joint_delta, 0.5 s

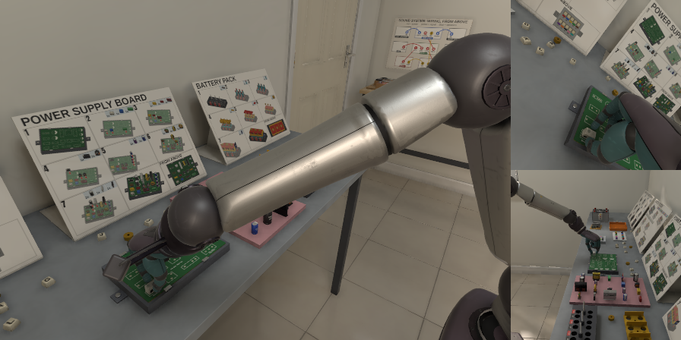R joints -32 33 11 86 -55 38 76, 578 328 824, 9 -1 -100, 100 1 9, 6, tips 15 32 124, 15 62 126, 7 44 70, -10 41 61, -22 40 56. Torso joints 482. Base. Camera 182 515 1251, 58 -68 -45, -76 -65 2

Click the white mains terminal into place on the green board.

R503495505492510512487494t500506500i502489500m500500505r500499505l501499504 B500500500
